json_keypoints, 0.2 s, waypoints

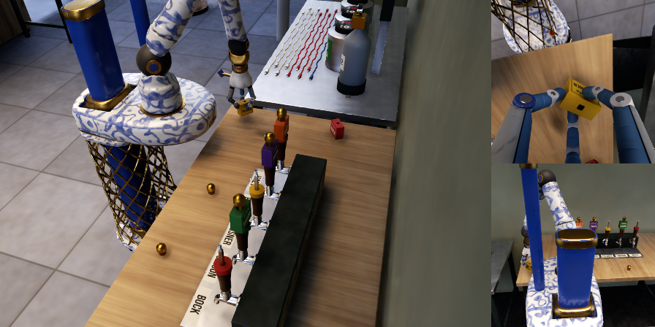R 263 241 74, 1 1 -100, 65 76 1, 31, tips 0 -23 146, 22 12 146, -20 11 146. Base. Camera 766 -1020 941, -28 70 -66, 94 34 -4
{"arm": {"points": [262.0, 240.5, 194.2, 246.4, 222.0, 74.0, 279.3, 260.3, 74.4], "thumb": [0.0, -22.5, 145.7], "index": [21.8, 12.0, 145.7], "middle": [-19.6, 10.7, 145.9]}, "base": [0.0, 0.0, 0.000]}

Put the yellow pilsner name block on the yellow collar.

{"arm": {"points": [282.8, 211.3, 225.3, 272.7, 197.9, 105.1, 294.7, 225.8, 105.4], "thumb": [0.0, -17.2, 143.5], "index": [12.6, 7.6, 142.1], "middle": [-9.5, 5.9, 141.8]}}
